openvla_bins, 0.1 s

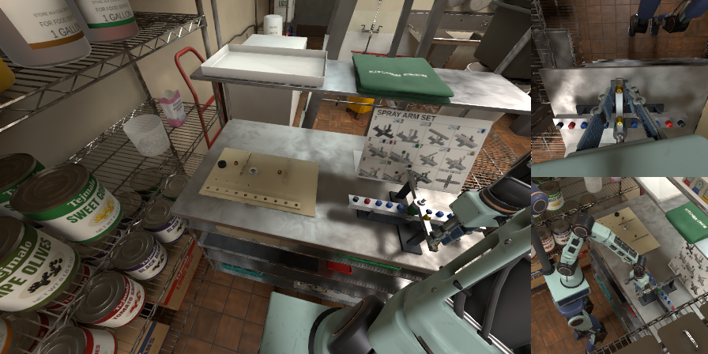R 493 173 553, 0 66 75, -100 1 0, 28. Base. Camera 678, 0 -66 -75

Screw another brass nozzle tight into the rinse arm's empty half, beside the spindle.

118 120 131 128 120 119 56 128 128 128
